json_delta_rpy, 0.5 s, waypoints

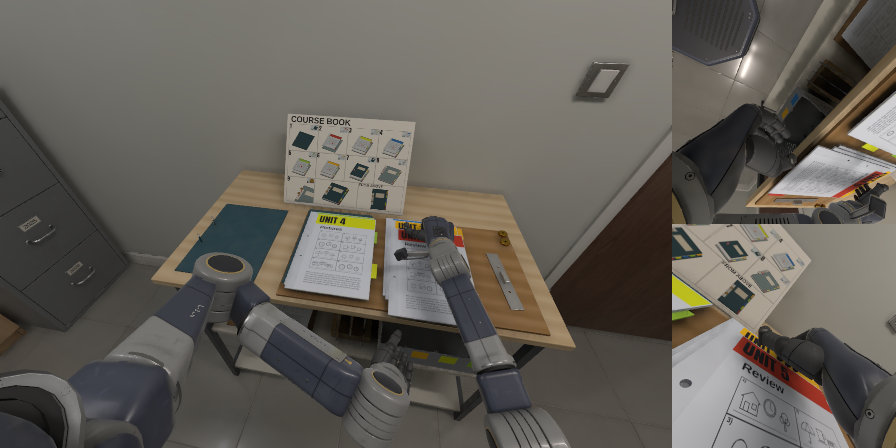R 740 -140 26, 58 -2 -82, 82 5 57, 0, tips 76 70 89, 22 69 126, 3 67 125, -13 65 122, -27 68 109. L 390 -55 35, 91 -32 -26, 24 -9 97, 26, tips 15 -26 124, 21 -67 126, 4 -68 125, -12 -68 122, -27 -70 109. Base. Camera 117 15 593, 73 14 -67, 19 -98 0

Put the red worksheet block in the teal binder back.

{"right": {"position": {"x": -28.2, "y": 0.3, "z": 0.0}, "thumb": {"thumb_x": 0.1, "thumb_y": -0.1, "thumb_z": 0.0}, "index": {"index_x": -1.9, "index_y": -2.8, "index_z": -1.7}, "middle": {"middle_x": 2.3, "middle_y": 0.3, "middle_z": -1.2}, "ring": {"ring_x": -0.3, "ring_y": 0.3, "ring_z": 0.0}, "little": {"little_x": 1.9, "little_y": 0.5, "little_z": 0.1}}, "left": {"position": {"x": -0.5, "y": -0.1, "z": 0.3}, "rotation": {"roll": -0.3, "pitch": 0.2, "yaw": 0.3}, "thumb": {"thumb_x": 0.1, "thumb_y": 0.3, "thumb_z": 0.1}, "index": {"index_x": 0.0, "index_y": 0.2, "index_z": 0.2}, "middle": {"middle_x": 0.0, "middle_y": 0.1, "middle_z": 0.0}, "ring": {"ring_x": 0.0, "ring_y": -0.6, "ring_z": 0.1}, "little": {"little_x": 0.1, "little_y": 0.2, "little_z": 0.0}}, "base": {"forward": 0.0, "left": -0.4, "turn_left": 0.0}}
